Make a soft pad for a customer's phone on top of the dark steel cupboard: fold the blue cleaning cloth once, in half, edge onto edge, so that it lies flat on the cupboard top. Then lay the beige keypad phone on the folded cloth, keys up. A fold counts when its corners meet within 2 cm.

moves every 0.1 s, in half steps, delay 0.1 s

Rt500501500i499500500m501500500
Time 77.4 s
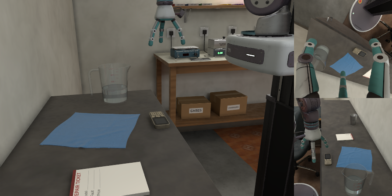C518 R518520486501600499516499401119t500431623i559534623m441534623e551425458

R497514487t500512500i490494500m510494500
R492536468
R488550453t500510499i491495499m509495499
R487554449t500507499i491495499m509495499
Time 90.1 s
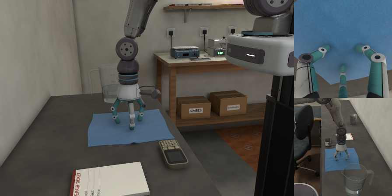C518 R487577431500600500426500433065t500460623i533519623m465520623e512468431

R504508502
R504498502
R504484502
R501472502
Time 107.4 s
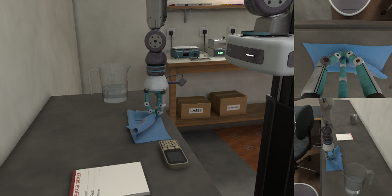C518 R508572438500600500464500407001t500493625i506504627m493504626e516458437

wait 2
R501500502t500514492i481489487m518489487
Rt500504496i492495493m508496493
Rt500492498i505503496m495503497
Rt500488499i510506497m491505498
Rt500487500i511506498m490506499
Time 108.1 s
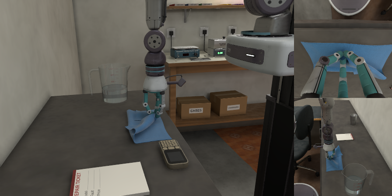C518 R507572438500600500465500407006t500490623i508504624m491505623e516458437

Rt500493500m493504500
Rt500498500i503502500m497502500
Rt500501500
R498494501t500488500i510506500m489506500
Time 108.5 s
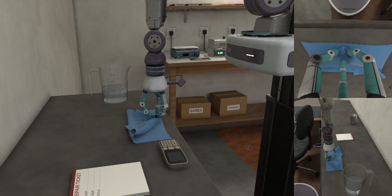C518 R507572438500600500465500407025t500480623i517510623m484509623e516458437

R492486503t500476500i521512500m479512500
R488478504t500475500i523513500m478513500
R489476506m484509500
R487478506
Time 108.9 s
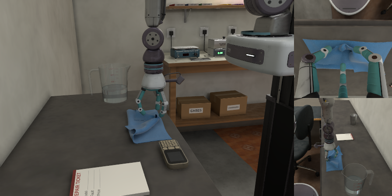C518 R506570438500600500465500407063t500460624i533519623m468519623e517456437

R482480507t500497500
R476484509
R470490511
R468498511
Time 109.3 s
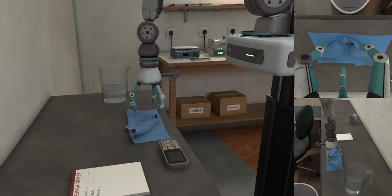C518 R502566439500600500465500406080t500453623i541523623m460523623e518453437

R466502512500502500500
R466504512
R466504512
R465504510
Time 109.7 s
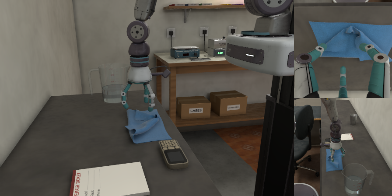C518 R495566441501600500464500407080t500453623i541524623m460523623e517456438

R466504512
R466504512500502503500
R466504512
R466504512500502500500
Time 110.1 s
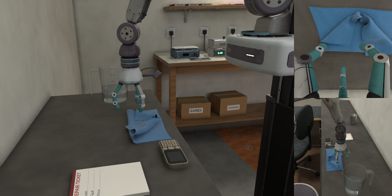C518 R487567443500600500463500407080t500453623i541524623m460523623e515460440

R466504512
R473502508
hold
hold
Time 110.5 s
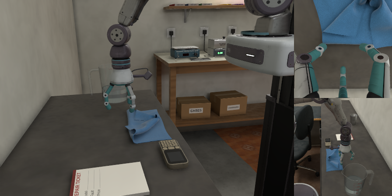C518 R480568445501600500462500407080t500453623i541524623m460523623e514465441

hold
hold
R501512502
R500526500500502500500
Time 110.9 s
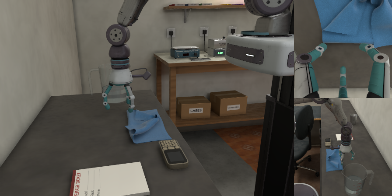C518 R480568445500600500463500407080t500453623i541524623m460523623e514465441

R499532498500504500500
R502530499
R503524500
R501516502
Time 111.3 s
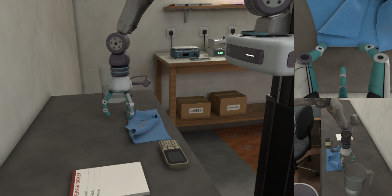C518 R480575445501600500461500408080t500453623i541524623m460523623e512471440

R501514502
R507512502
R535508505
R566508512500498500500
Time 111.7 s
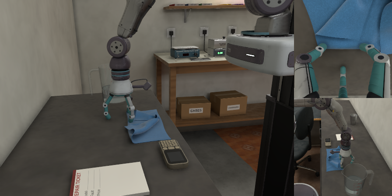C518 R480577445500600500461500408080t500453623i541524622m460523623e512472441

R584508515500496500500i500500501
R588508514500496500500
R588508514500496500500
R584510515500496500500
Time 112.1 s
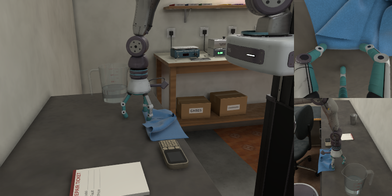C518 R496577447500600500463500407080t500453623i540523622m460523623e514466443

R571510512
R556510509i501501502
R533510507
hold
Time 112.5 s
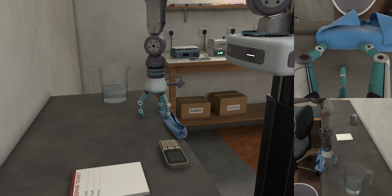C518 R509576449501600500464500407080t500453623i540523623m460523623e516462447

hold
hold
hold
hold
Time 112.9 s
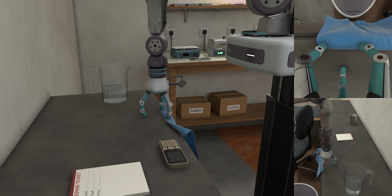C518 R510576450501600500464500407080t500453623i541523623m460523623e516462448

hold
hold
hold
hold
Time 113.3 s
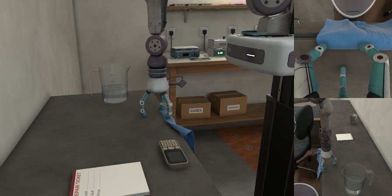C518 R510576450501600500464500407080t500453623i541523623m459523623e516462448

hold
hold
hold
hold
